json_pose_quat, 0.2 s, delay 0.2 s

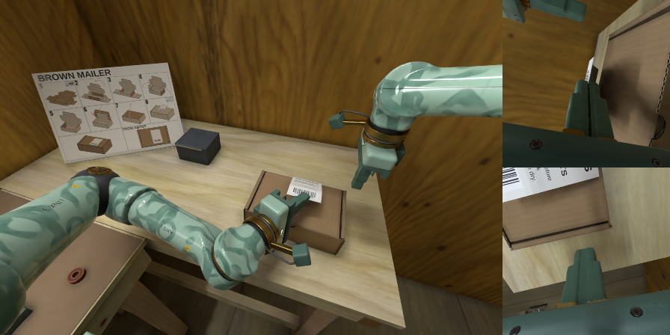R 524 -124 144, 1 -1 -100, 100 -8 1, 0. L 457 -10 125, 85 -50 -15, -17 0 -99, 0. Base. Head 16 42. Camera 155 22 479, 71 20 -68, 28 -96 0
{"right": {"position": [0.524, -0.124, 0.144], "rotation": [0.006, 0.733, 0.680, 0.003], "gripper": 0.000}, "left": {"position": [0.457, -0.010, 0.125], "rotation": [0.302, -0.403, 0.641, -0.579], "gripper": 0.000}, "base": [0.000, 0.000, 0.000], "head": [0.280, 0.741]}

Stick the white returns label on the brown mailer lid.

{"right": {"position": [0.523, -0.123, 0.144]}, "left": {"position": [0.455, -0.013, 0.123], "rotation": [0.302, -0.402, 0.641, -0.580]}}
